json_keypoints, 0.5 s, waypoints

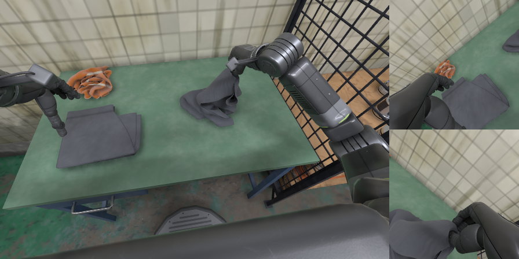R 533 -219 1038, 27 3 -96, 95 11 28, 0, tips 20 45 122, 20 61 124, 4 50 127, -12 50 122, -27 88 110. L 380 261 1093, 0 0 -100, -100 0 0, 96, tips 15 12 123, 21 -106 124, 4 -106 125, -13 -107 122, -28 -104 102. Base. Head -9 56. Camera 66 -10 1424, 54 -8 -84, -15 -99 0
{"right": {"points": [500.3, -222.5, 1153.7, 523.6, -219.8, 1035.6, 542.7, -217.5, 1041.1], "thumb": [19.5, 44.6, 121.7], "index": [19.6, 60.7, 124.4], "middle": [4.4, 50.2, 127.0], "ring": [-12.1, 49.9, 122.0], "little": [-27.4, 88.2, 109.5]}, "left": {"points": [379.8, 261.1, 1213.4, 321.6, 261.1, 1093.5, 437.6, 261.1, 1093.3], "thumb": [15.1, 12.0, 123.1], "index": [21.1, -105.7, 124.2], "middle": [4.0, -106.2, 125.3], "ring": [-12.5, -106.9, 121.5], "little": [-28.1, -104.4, 102.2]}, "base": [0.0, 0.0, 0.000], "head": [-0.149, 0.978]}

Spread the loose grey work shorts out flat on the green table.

{"right": {"points": [497.8, -206.1, 1224.0, 528.0, -202.3, 1107.5, 546.7, -200.1, 1114.1], "thumb": [20.1, 73.0, 104.9], "index": [19.7, 43.8, 117.5], "middle": [4.9, 36.0, 118.7], "ring": [-12.2, 50.0, 122.0], "little": [-27.7, 87.7, 110.0]}, "left": {"points": [379.6, 261.2, 1213.4, 321.6, 261.1, 1093.4, 437.6, 261.1, 1093.4]}, "base": [0.0, 0.2, 0.000]}
